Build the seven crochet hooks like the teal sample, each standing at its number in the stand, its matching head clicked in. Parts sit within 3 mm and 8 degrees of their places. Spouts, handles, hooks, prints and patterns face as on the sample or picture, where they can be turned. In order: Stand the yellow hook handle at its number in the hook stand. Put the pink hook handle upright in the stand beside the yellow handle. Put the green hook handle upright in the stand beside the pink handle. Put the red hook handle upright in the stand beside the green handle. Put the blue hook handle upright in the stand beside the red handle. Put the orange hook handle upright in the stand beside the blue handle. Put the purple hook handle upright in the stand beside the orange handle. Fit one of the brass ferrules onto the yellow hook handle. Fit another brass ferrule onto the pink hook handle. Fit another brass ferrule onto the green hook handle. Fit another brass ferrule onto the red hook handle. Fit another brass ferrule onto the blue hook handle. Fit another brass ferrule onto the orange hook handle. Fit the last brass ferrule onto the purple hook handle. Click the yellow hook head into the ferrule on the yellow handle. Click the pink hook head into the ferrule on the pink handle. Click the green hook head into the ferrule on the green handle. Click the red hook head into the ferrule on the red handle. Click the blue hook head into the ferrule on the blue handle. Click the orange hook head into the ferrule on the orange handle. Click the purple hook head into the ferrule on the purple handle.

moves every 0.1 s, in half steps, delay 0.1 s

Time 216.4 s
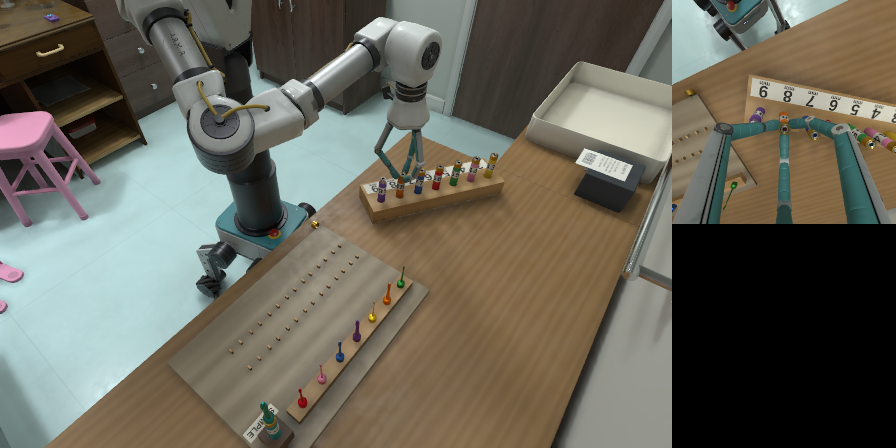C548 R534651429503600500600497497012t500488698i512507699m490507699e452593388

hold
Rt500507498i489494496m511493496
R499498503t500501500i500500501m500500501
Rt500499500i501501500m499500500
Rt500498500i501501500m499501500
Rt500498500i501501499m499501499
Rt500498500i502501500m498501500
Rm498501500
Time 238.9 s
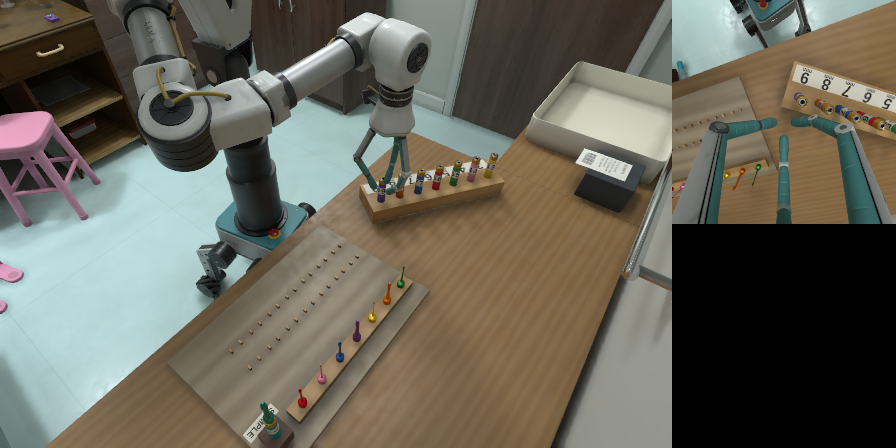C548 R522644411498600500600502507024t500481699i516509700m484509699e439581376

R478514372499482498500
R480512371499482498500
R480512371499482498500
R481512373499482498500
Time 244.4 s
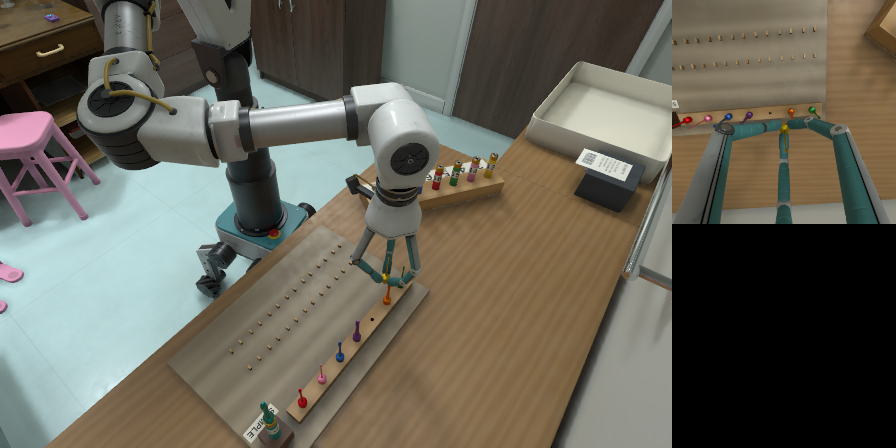C548 R520645357500600500596500527010t500490699i510506699m490506699e427575371

R572450603500516500500
R574462609500516500500
R575472611500516500500m517492493
R576480613500516500500
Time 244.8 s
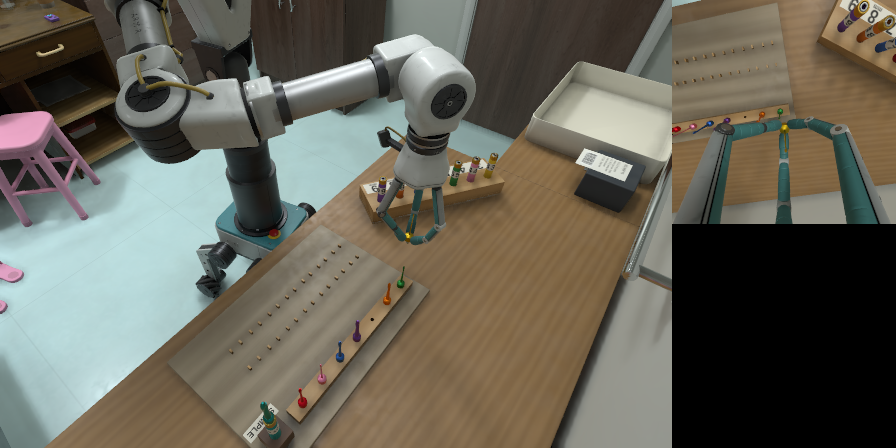C548 R530638372500600500598500519010t500490699i510506699m490506699e438575374

R578486612500516500500e582506538
R578488614500516500500e582504542
R578486614500516500500
R576488615499516498500
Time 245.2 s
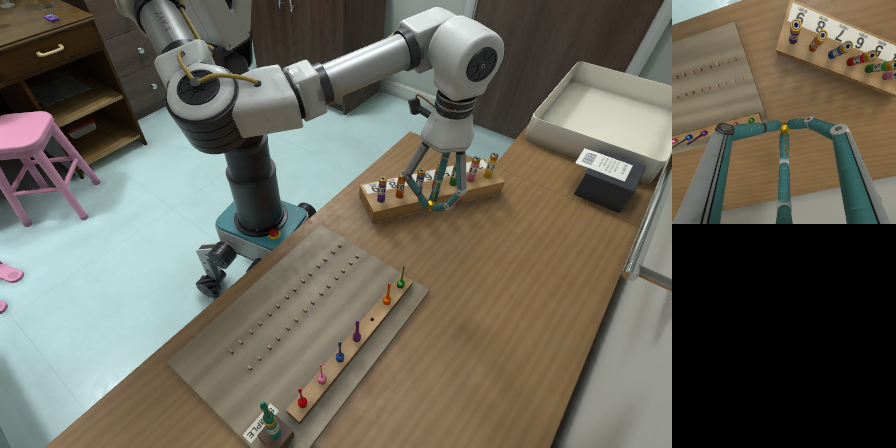C548 R544635393499600500600501509010t500490698i510506699m490506699e452576380

R576486615499516498500
R576488613499516498500
R578486612500516500500
R576488613500516500500
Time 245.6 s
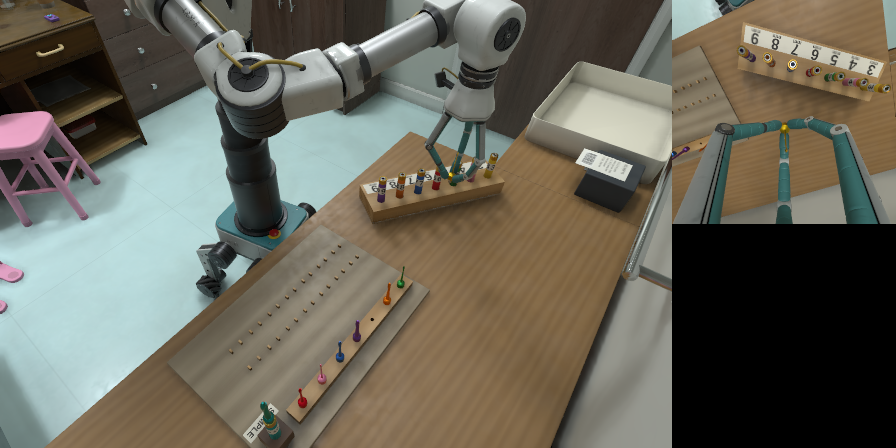C548 R557633411500600500600500500010t500490698i510506699m490506699e467576390

R576488613499516498500e585486580
R576488613499514498500e580482584
R578488612499514498500e579480592
R581492609499516498500e578478603
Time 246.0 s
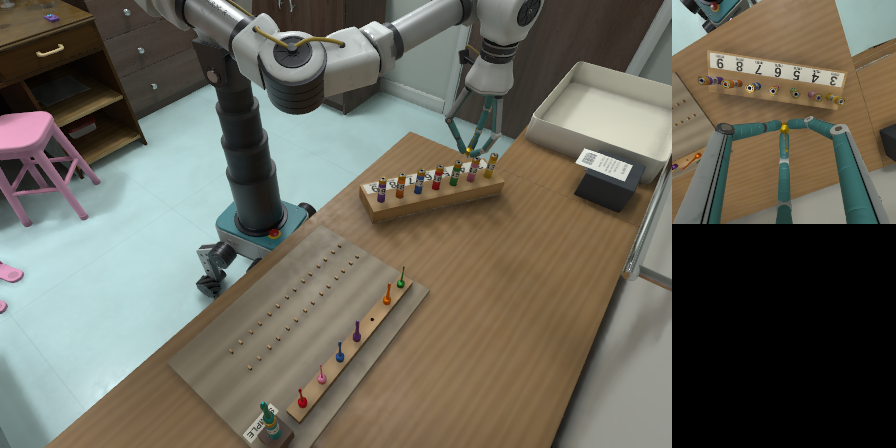C548 R569631430500600500600500491010t500490698i510506699m490506699e481575403

R586502600499516498500e576474613
R587514585499516498500
R580526556499512498500
R565534527499510498500
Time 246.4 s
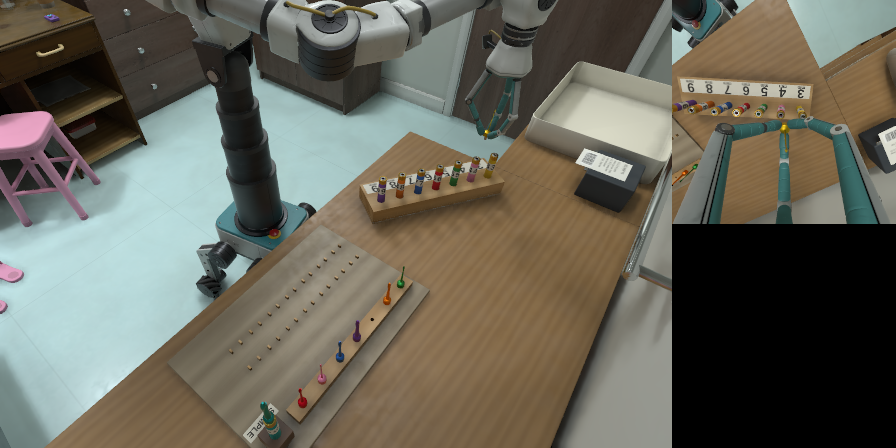C548 R584633446499600500598501482010t500490698i510506699m490506699e493571422

R544530505499508498500
R528522494
R513512495
hold
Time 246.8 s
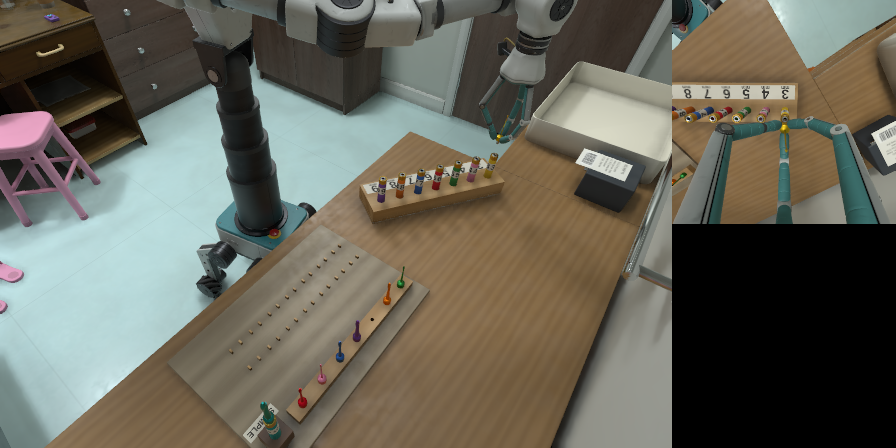C548 R591638447499600500598501478010t500490698i510506699m490506699e499567436

hold
R497498503
hold
hold
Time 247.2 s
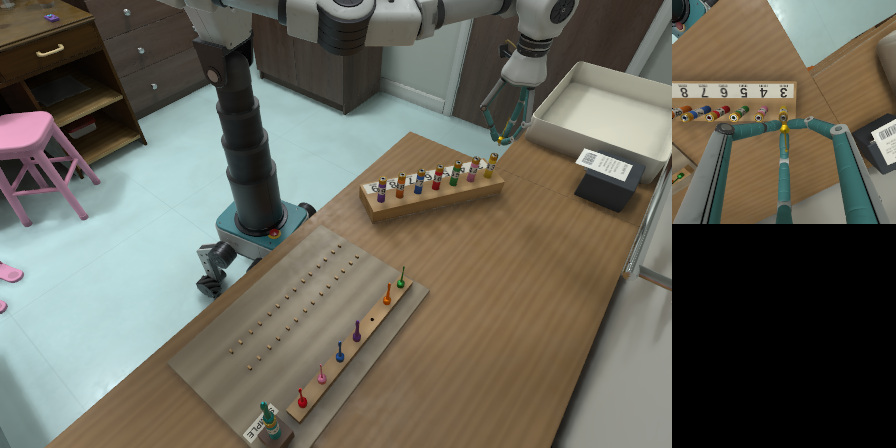C548 R592638447500600500598500478010t500490698i510506699m490506699e500567438

hold
Rt500511496i482490492m516490493
R495498504
hold
hold
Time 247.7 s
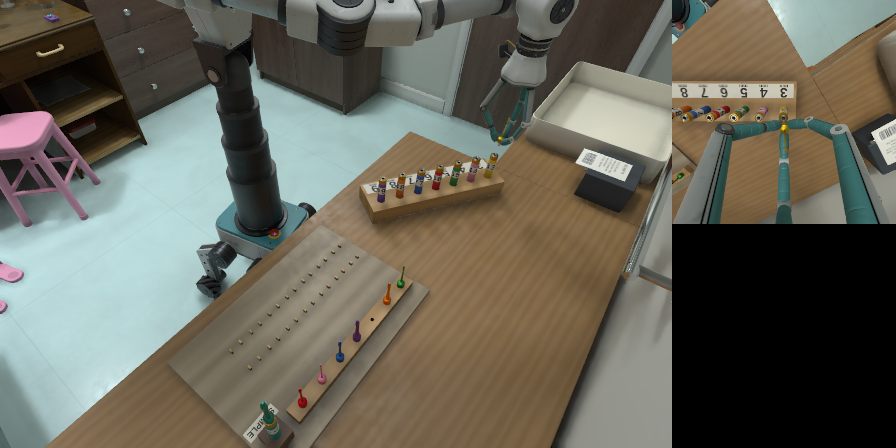C548 R592638447500600500598500478010t500490698i510506699m490506699e500567437

hold
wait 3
R497506503t500517494i475485488m524487489
R497512503499500498500t500519493i473484487m526486488
R495520504497500497500m527486487
